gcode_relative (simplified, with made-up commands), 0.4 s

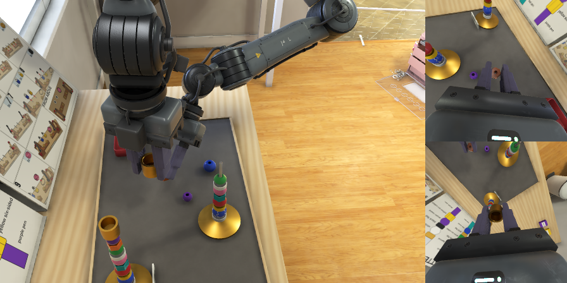R 572 -212 285, 0 0 -100, 67 74 0, 29. L 416 -155 77, 50 -60 -62, -77 -64 1, 22. Base. Camera 973 -292 738, -64 29 -71, 41 91 0

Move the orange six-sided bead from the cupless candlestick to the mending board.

T1 G91 G1 X0.0 Y0.0 Z0.0 A0.0 B0.0 C0.0 S0.0
T2 G91 G1 X-1.9 Y-1.3 Z-40.6 A0.0 B0.0 C0.0 S11.0
